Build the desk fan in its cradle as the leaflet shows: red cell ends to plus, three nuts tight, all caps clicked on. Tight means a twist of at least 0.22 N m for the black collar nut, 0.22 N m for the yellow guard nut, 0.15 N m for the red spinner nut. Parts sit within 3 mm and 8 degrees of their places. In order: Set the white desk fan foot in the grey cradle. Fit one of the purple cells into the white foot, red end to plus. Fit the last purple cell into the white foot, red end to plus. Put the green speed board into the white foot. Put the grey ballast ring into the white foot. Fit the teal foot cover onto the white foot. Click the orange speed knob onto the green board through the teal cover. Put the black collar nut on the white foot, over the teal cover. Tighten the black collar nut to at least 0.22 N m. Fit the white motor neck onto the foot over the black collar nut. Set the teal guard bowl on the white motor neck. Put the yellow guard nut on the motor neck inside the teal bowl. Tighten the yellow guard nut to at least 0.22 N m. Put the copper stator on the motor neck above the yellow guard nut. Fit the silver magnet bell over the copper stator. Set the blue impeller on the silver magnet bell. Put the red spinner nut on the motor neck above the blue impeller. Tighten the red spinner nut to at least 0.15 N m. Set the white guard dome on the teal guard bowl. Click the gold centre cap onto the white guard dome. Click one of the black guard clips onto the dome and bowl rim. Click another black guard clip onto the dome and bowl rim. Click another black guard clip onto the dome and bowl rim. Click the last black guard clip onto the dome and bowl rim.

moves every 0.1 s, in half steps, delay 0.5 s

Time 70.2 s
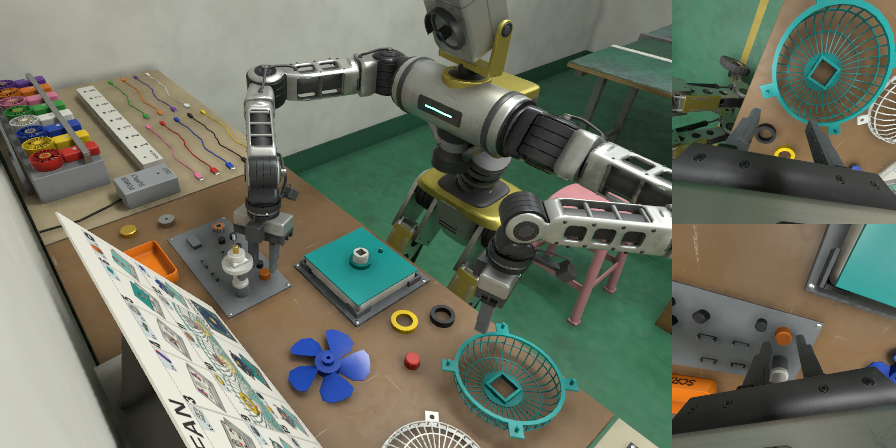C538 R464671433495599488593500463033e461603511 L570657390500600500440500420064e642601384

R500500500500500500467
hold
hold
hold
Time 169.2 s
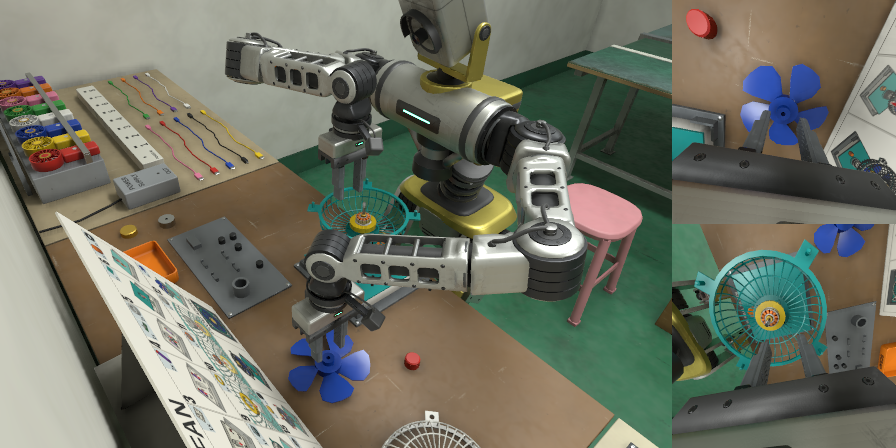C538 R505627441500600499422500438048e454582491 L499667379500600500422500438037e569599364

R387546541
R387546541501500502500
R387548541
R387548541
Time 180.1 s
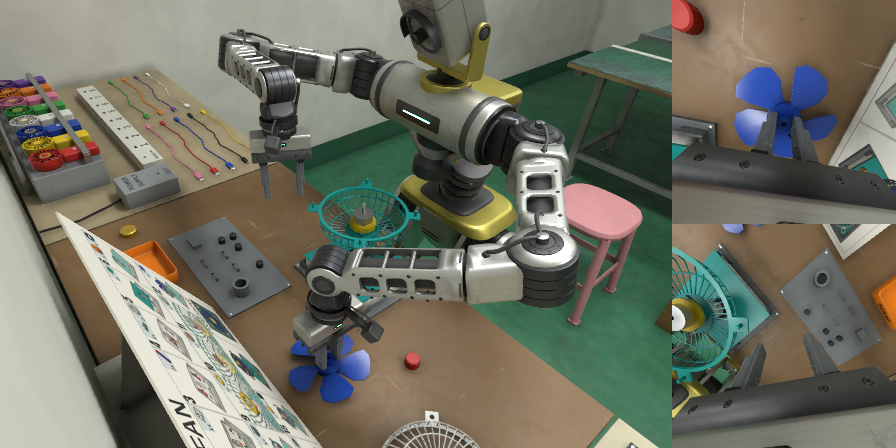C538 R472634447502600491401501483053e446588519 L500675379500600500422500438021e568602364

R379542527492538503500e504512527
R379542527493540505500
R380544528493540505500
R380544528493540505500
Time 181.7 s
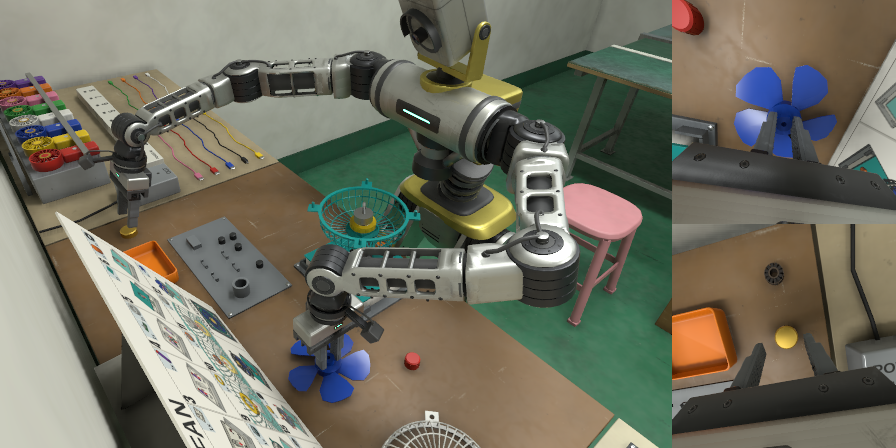C538 R380669469478596482437500578053e445607527 L500675379500600500422500438021e568602364

L501456502
R500500500 L501428504
L501406509
L504390517
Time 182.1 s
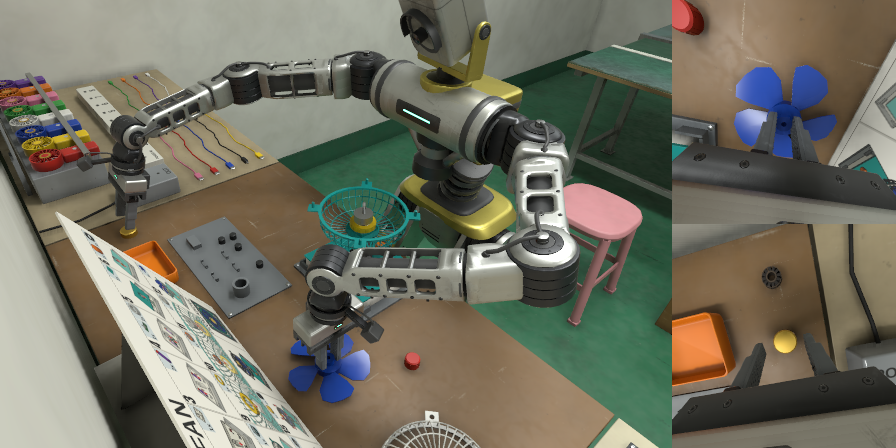C538 R379669469477596482438500578053e445607526 L500675379500600500422500438021e568602364

L506386523
L507384527e500446507
L508384531e500444510
L512386541e496446512
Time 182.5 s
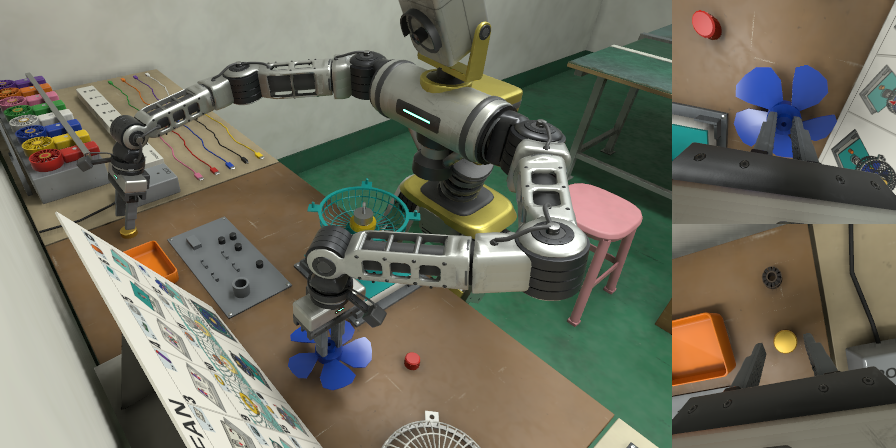C538 R379669469477596482437500578053e445607526 L500666379500600500422500438021e569599364

L514392551e495450513
L518406568e492452516
L523424584e488456518
L529450600e484462519
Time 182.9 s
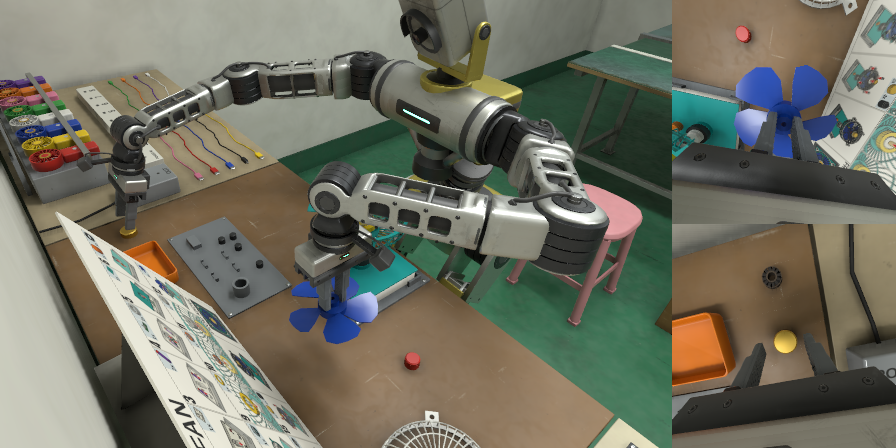C538 R379670469477596482437500578053e445607526 L501639384500600500422500438021e570588365

L531472610e479466519
L529486607e476470522
L526494599
L526504596
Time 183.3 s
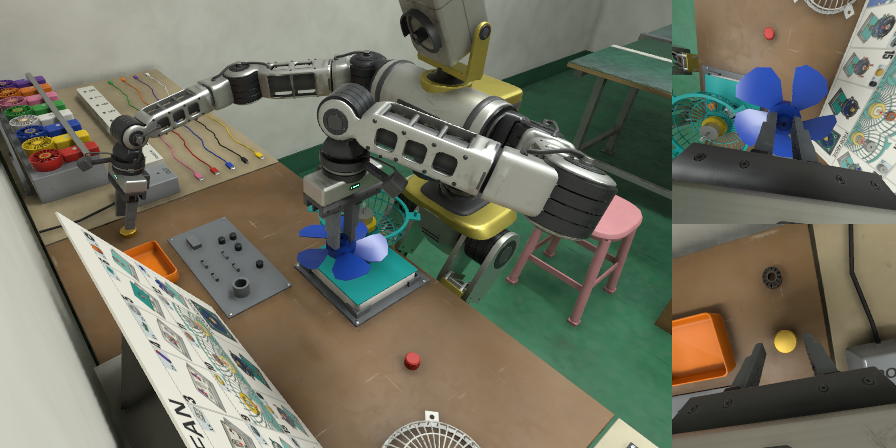C538 R379669469477596482437500578053e445607526 L504617397500600500422500438021e569577367

L525518595
L519546572
L511570544
L504570517
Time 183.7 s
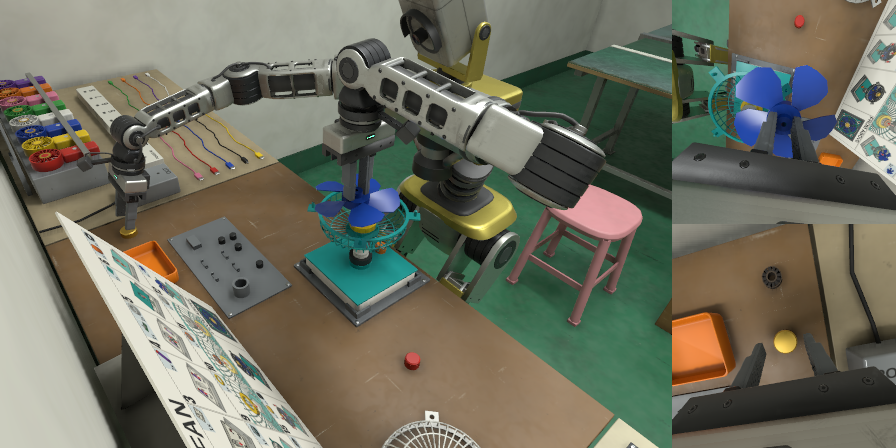C538 R379670469477596482437500578053e445607526 L511611419500600499422500438021e565570372

L501552504e492514496
L500528500e499506496
hold
hold
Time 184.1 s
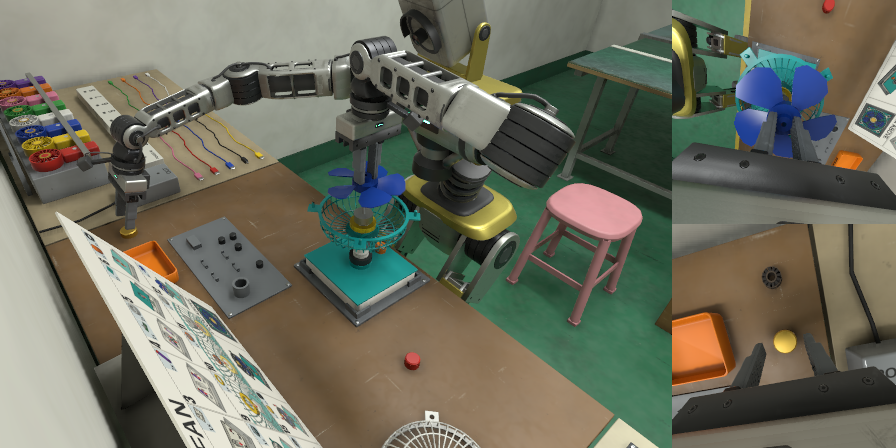C538 R379669469477596482437500578053e445607526 L515618436500600499422500438021e557566377

L500500500
hold
L500504500
L499506498
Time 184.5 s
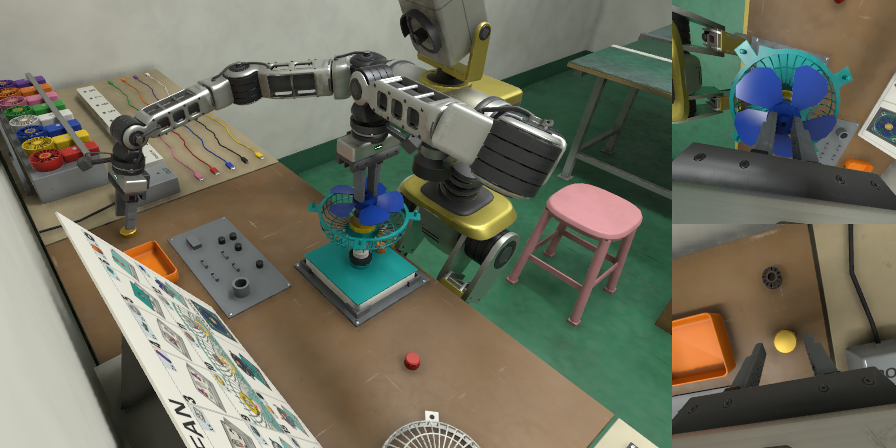C538 R379669469477596482438500578053e445607526 L516627437500600500422500438021e555570377

L499508498
L500510500
L500510500
L500510500
L500510500
L500510500
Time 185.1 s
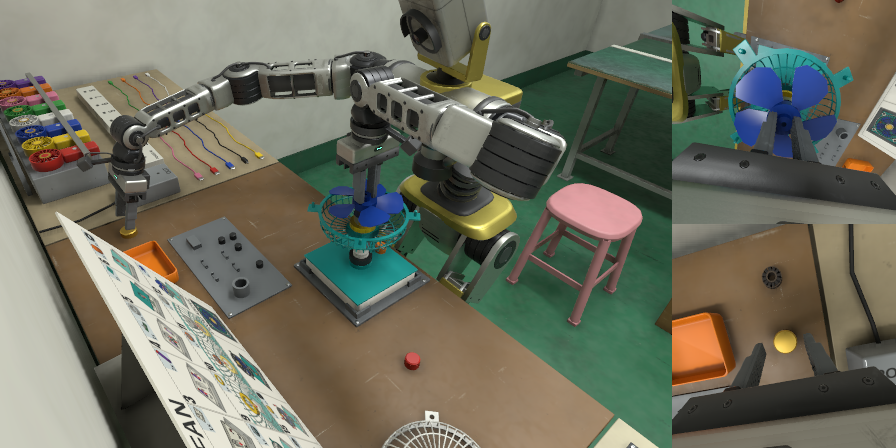C538 R379669469477596482437500578053e445607526 L516628437500600500422500438021e554570377

L500510500
L500510500
L500510500
L500510500
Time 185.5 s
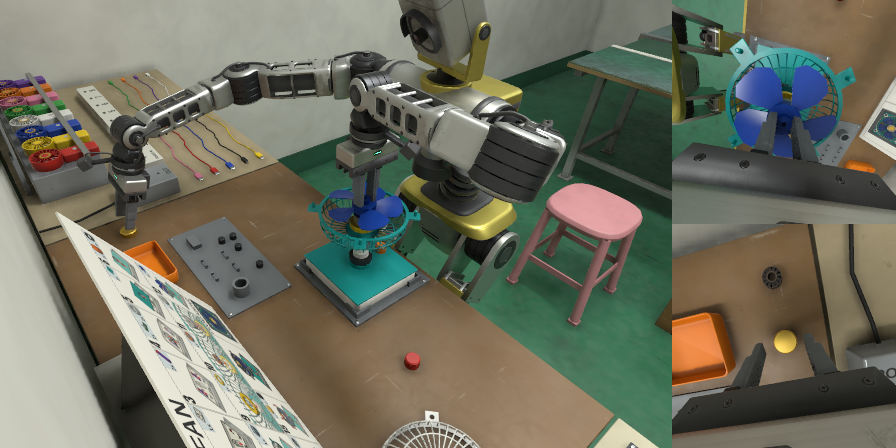C538 R379669469477596482437500578053e445607526 L516630437500600500422500438021e554571376

L500510500
L500508500
L500506500
L500506500
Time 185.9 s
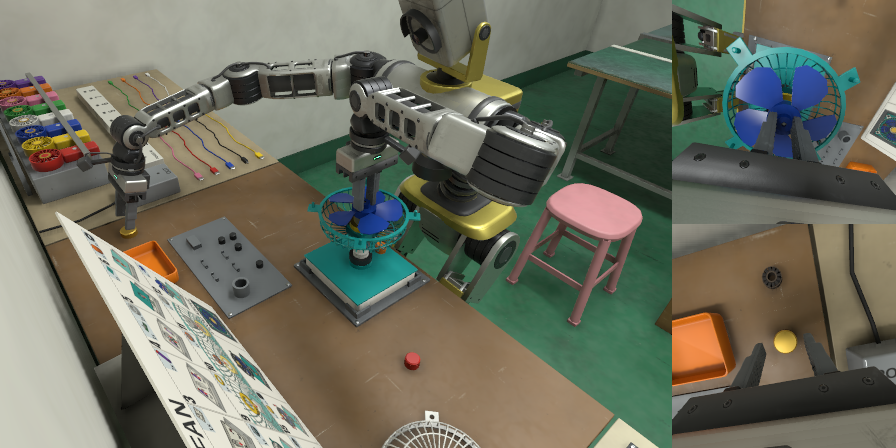C538 R379669469477596482437500578053e445607526 L516632437500600500422500438021e554572376

hold
L500504500
hold
hold
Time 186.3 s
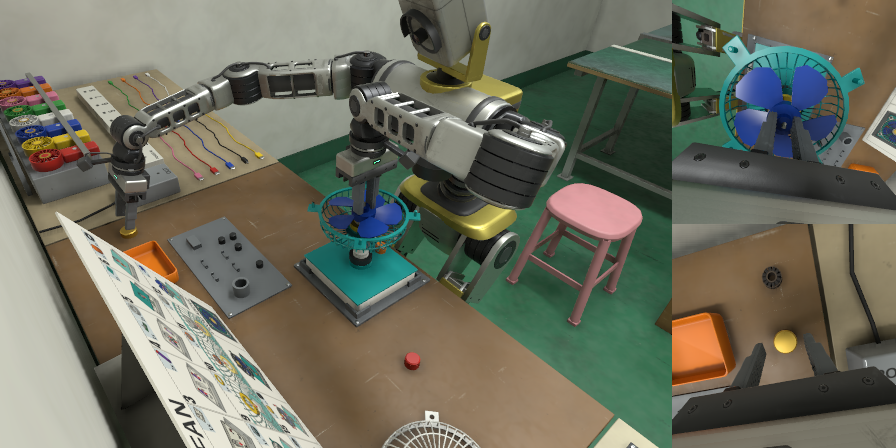C538 R379669469477596482437500578053e445607526 L516634437500600500422500438021e553573376

L500502500500500500514
L500502500500500500509
hold
L500500500
